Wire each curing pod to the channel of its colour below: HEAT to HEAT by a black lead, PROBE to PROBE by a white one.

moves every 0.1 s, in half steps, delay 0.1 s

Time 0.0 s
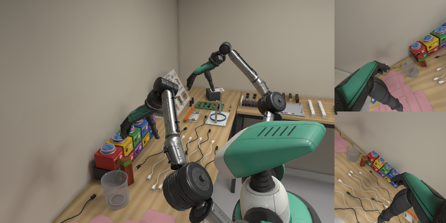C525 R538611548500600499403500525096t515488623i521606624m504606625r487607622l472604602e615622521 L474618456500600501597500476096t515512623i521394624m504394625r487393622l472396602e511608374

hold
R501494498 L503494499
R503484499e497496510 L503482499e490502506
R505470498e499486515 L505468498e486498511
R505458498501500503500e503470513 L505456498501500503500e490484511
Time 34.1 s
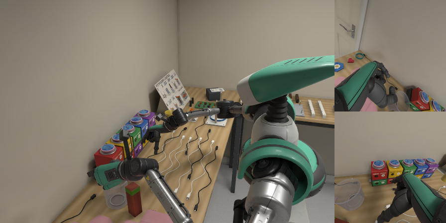C525 R475670515461587469438500579070t515488623i515601625m506544574r490541566l478539559e574646563 L445632432474546585591483538015t518474607i517432607m506457574r490460567l479461560e532628336

B506450489
B506458491
B505468493
B503479495
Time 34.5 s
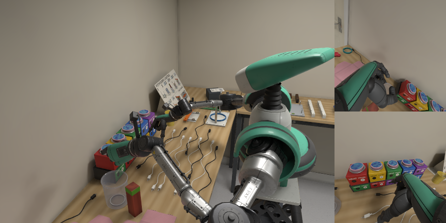C525 R481670542460587470441500581070t515488623i515601625m506544574r490541566l478539559e582646586 L449632460476546585592483535015t518474607i517432607m506457574r490460567l479461560e533628360

B501491498
hold
hold
hold
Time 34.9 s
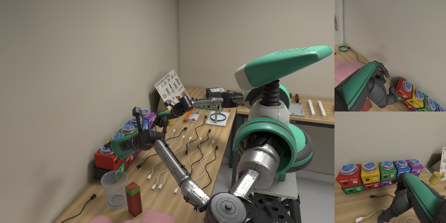C525 R483670548460587471441500581070t515488623i515601625m506544574r490541566l478539559e584646591 L450632466477546586592483534015t518474607i517432607m506457574r490460567l479461560e533628366

hold
hold
hold
hold
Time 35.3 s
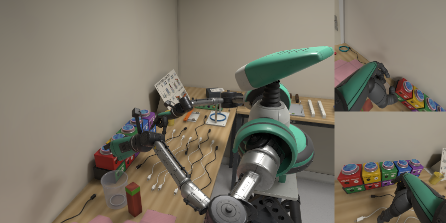C525 R483670547460587471441500581070t515488623i515601625m506544574r490541566l478539559e583646591 L450632465477546586593483534015t518474607i517432607m506457574r490460567l479461560e533628366

hold
hold
hold
hold
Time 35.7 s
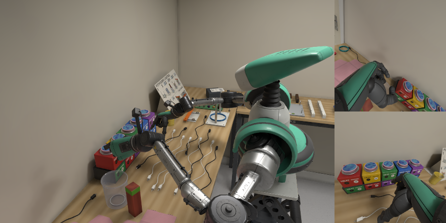C525 R483670547460587471441500581070t515488623i515601625m506544574r490541566l478539559e584646591 L450632465477546586592483534015t518474607i517432607m506457574r490460567l479461560e533628366

hold
hold
hold
hold
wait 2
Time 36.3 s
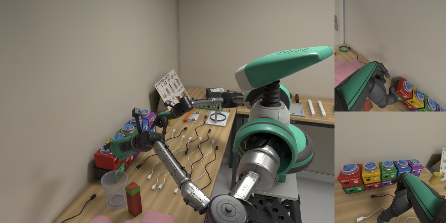C525 R483670547460587471441500581070t515488623i515601625m506544574r490541566l478539559e584646591 L450632465477546586593483534015t518474607i517432607m506457574r490460567l479461560e533628366

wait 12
R489492499t500506501i500499500
R479490498500498500500t500512501i500494500
R461520498501490498500t500515501i500490500
R445560497501484498500t500513496
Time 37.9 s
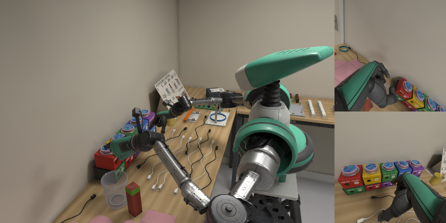C525 R480669547460587471441500581062t515494624i515598626m506544574r490541566l478539559e582646590 L450632465477546586592483534015t518474607i517432607m506457574r490460567l479461560e533628366

R438584498503480499500t500512490i500491491
R438590498503480499500t500512483i500489484
R443594498504480497500t500509486i501489483e473520473
R448598496504478497500t500511492i501491490e473518470
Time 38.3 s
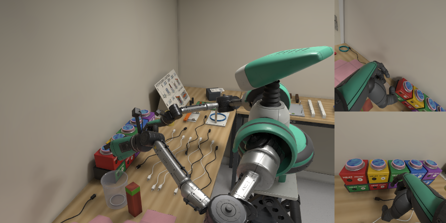C525 R468684546466588467431500572037t516511615i515583618m506544574r490541566l478539559e577650585 L450632465477546586592483534015t518474607i517432607m506457574r490460567l479461560e533628366

R456596498503478499500t501511497i502490497e477520470
R467594499503482499500t500502499i500498499e481522470
R480584499500486500500t501504498i501495498m500500498r500500498l501500499e486522475
R489568499500490500500t500499500i500497500m499500500r500499500l501500501
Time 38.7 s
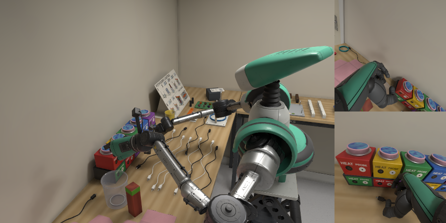C525 R459704545473589464420500561020t516523607i517572608m506544574r490541566l478539559e571654579 L450632465477546586592483534015t518474607i517432607m506457574r490460567l479461560e533628366

R497548501t500501500
R500532500t500502501m500500501
R501514498t501504499i501496499m501500500l500500499
Rt500501500i500499500l500499500
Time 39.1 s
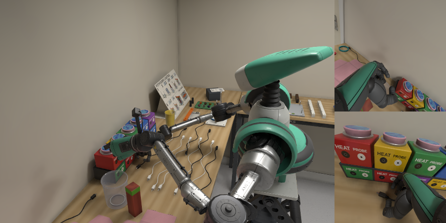C525 R457716545474589463418500557018t516523606i517569608m506544574r490540566l479539560e570658575 L450632465477546586592483534015t518474607i517432607m506457574r490460567l479461560e533628366

R502500501t500502499i500497499
Rt500500501i500501501
hold
Rl500501500
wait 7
R498502499t500502499i500498499
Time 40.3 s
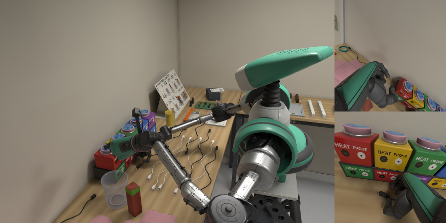C525 R458716545474589463418500557015t517526607i518568608m507544574r490540566l479539560e570658575 L450632465477546586592483534015t518474607i517432607m506457574r490460567l479461560e533628366

R498504499t501506498i501494498m500500499r500501499l500500498
R497506496500498500500t500502499i500498499m499500500r500501500l500499500
R497508496t501506498i501495498m500500499r500501499l500500499
R499508497t500499501i500501501m500500501r500500501l501500501
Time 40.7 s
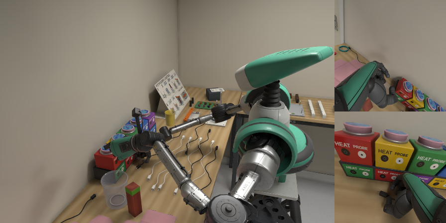C525 R457717545474589462418500557009t517529605i518564607m506544573r490540565l478539559e570658574 L450632465477546586592483534015t518474607i517432607m506457574r490460567l479461560e533628366

R500506500t500501500i500498500l501500500
R500506500t500498501i499502501
R500508500
R501510498
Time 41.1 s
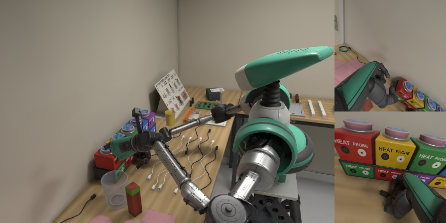C525 R457719545474589462417500557008t518530606i518563607m507543574r490540566l479539559e569659574 L450632465477546586593483534015t518474607i517432607m506457574r490460567l479461560e533628366

R501510498i500501501
R500510500
R499510502
R499512502
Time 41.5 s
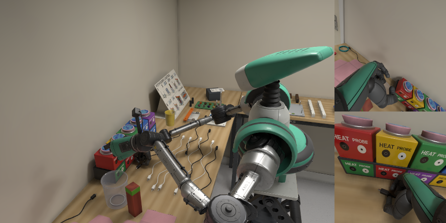C525 R457721544474589462417500556010t518530606i518565608m506544574r490540566l479539559e569660573 L450632465477546586592483534015t518474607i517432607m506457574r490460567l479461560e533628366

R500512500
R501510498
R500510500
R500510500
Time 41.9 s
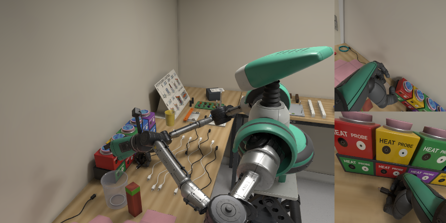C525 R457724544474589462417500556010t518530606i518565608m506544574r490540566l479539559e569660572 L450632465477546586592483534015t518474607i517432607m506457574r490460567l479461560e533628366

R500500500
hold
Rt499499501
hold
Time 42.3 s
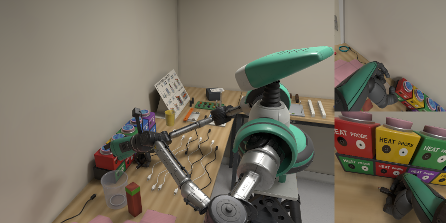C525 R457724545474589462418500557010t518529606i518565608m506544574r490540566l479539559e569661571 L450632465477546586593483534015t518474607i517432607m506457574r490460567l479461560e533628366

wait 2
R502500501
R502502501
Rt500502501i500497500
Rt500505500i501495500
R500504500i501495500
Ri500495500
